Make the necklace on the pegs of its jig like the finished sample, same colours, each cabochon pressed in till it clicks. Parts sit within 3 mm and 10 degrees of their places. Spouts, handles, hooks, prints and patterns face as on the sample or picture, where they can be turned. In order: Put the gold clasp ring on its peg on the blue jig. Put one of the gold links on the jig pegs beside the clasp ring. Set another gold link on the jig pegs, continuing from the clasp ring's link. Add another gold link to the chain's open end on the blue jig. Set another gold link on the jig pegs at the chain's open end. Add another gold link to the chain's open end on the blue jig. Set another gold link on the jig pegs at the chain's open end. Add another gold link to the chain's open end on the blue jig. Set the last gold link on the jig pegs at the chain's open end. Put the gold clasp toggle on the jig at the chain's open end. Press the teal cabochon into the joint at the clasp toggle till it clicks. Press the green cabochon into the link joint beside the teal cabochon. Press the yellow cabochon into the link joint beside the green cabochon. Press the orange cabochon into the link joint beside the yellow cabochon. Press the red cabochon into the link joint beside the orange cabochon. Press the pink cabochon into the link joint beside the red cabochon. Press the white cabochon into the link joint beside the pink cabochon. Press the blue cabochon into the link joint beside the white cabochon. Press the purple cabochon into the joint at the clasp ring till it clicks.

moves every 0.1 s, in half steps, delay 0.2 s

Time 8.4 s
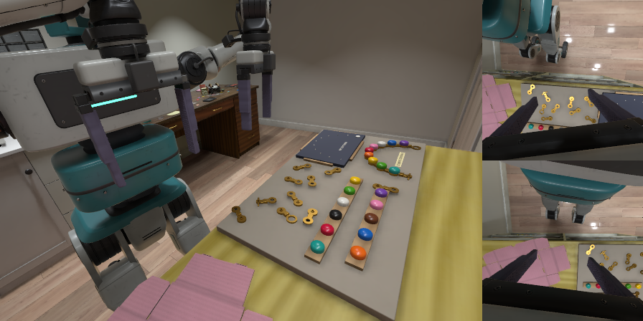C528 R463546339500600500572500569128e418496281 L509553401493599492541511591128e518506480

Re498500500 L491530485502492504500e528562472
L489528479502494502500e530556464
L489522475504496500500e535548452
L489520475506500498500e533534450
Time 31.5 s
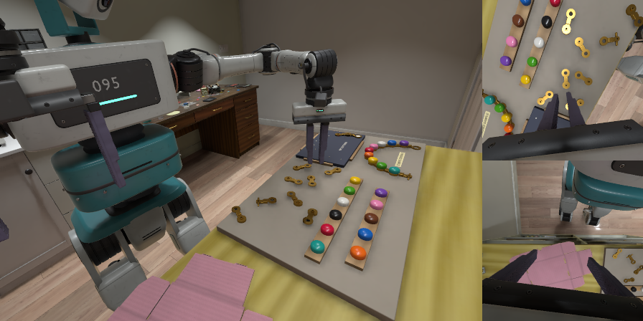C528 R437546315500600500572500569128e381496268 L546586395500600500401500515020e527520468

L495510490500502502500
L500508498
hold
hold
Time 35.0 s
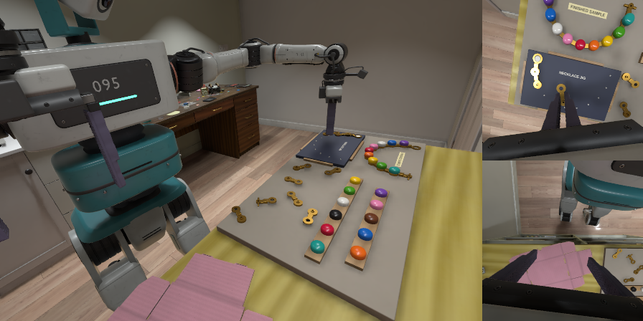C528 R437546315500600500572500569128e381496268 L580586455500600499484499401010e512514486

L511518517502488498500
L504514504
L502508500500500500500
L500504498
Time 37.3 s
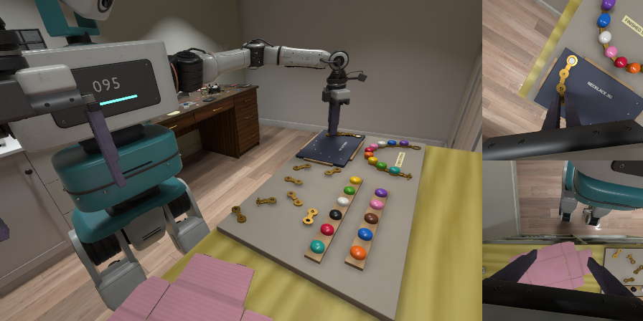C528 R437546315500600500572500569128e381496268 L584591463500600500504500400010e513514485

L500508500
L500508500
hold
L500502500
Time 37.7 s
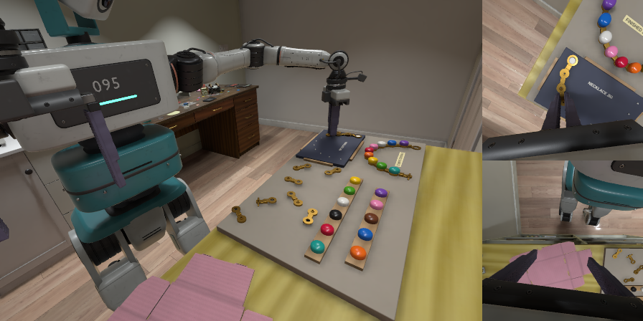C528 R437546315500600500572500569128e381496268 L584592463500600500504500400010e513514485

hold
hold
L500502500500500500510
hold
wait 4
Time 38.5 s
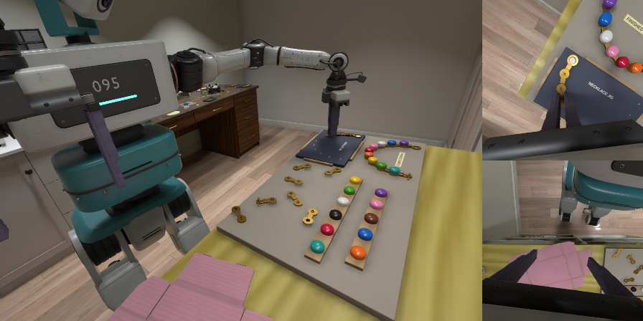C528 R437546315500600500572500569128e381496268 L584593463500600500504500400021e513514485

L500496500
L500486500
L502476500
L500470500
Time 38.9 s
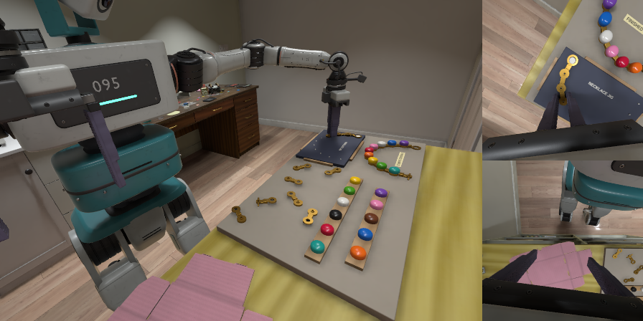C528 R437546315500600500572500569128e381496268 L584592463500600500504500400020e513514485

L498472494500498500500
L495480484500496500500
L486490457500492500500
L474498422500486500500
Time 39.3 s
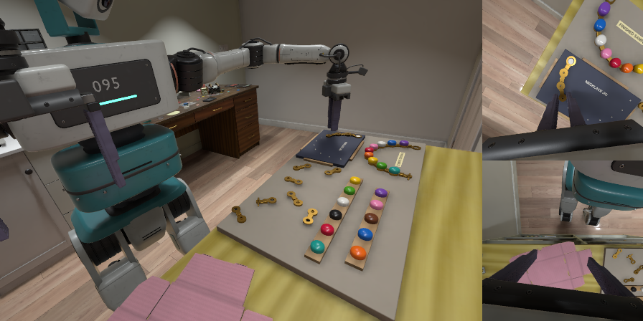C528 R437546315500600500572500569128e381496268 L584586461500600500505500400020e512514485

L466500392500480500500
L461500374500476500500
L456500367500474502500
L456500365498474502500
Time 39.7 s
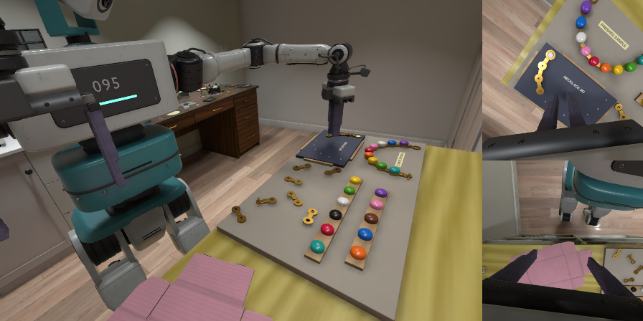C528 R437546315500600500572500569128e381496268 L577585439501600500519500402020e515514483

L458502369498474500500
L461504378500476500500
L468508402500480502500
L480512435498486502500e524506467
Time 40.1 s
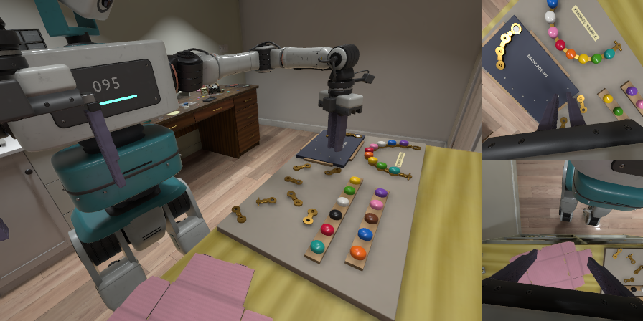C528 R437546315500600500572500569128e381496268 L567586410501600501538500407020e525519472

L490512467
L497510488498498500500
L498508498
hold
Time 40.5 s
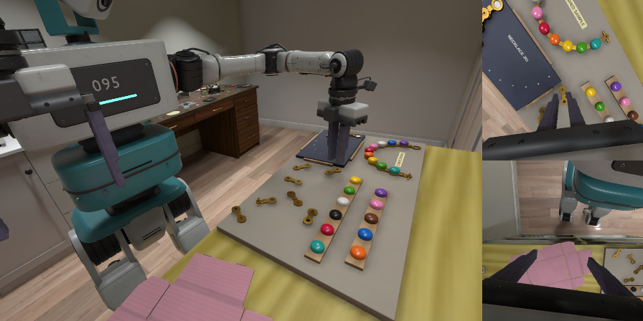C528 R437546315500600500572500569128e381496268 L564588401500600500544500410020e528520467

hold
hold
L502512500
L502522500
L500526500
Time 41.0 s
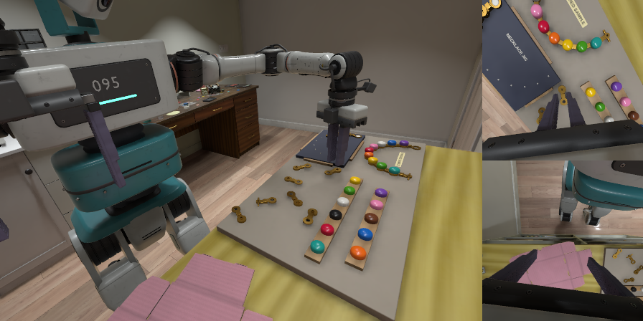C528 R437546315500600500572500569128e381496268 L565589401500600500544500410020e528520467

L500526500
L500520500
L500514500500500500480
hold
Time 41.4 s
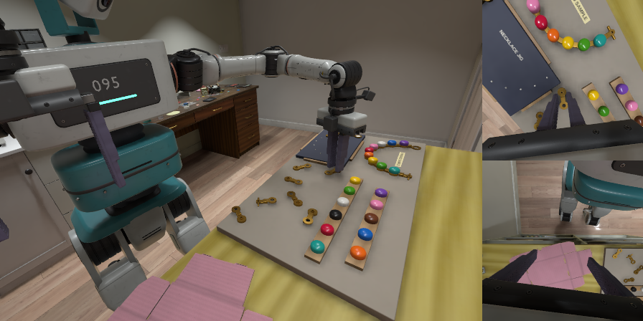C528 R437546315500600500572500569128e381496268 L565595401500600500544500410020e528521467

hold
hold
hold
hold
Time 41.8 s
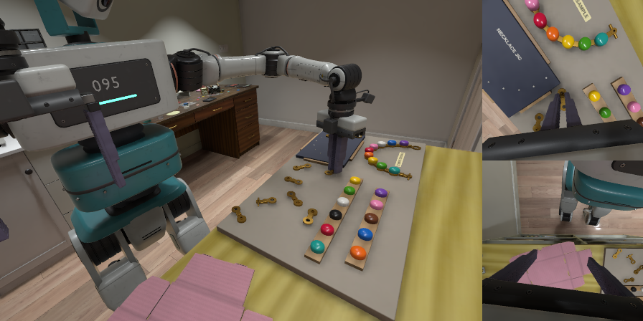C528 R437546315500600500572500569128e381496268 L565596401500600500544500410011e528521466

L500498500
L500488500
L500478500
L500466500
L500460502500504500500
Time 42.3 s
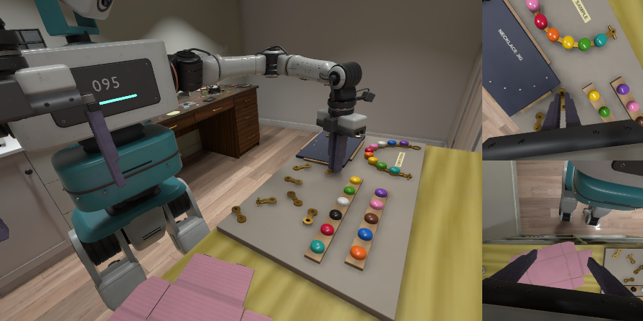C528 R437546315500600500572500569128e381496268 L565593401500600500544500410010e528521467

L501466510500514500500
L503476518500526500500
L506488530502546500500
L508496541502564500500
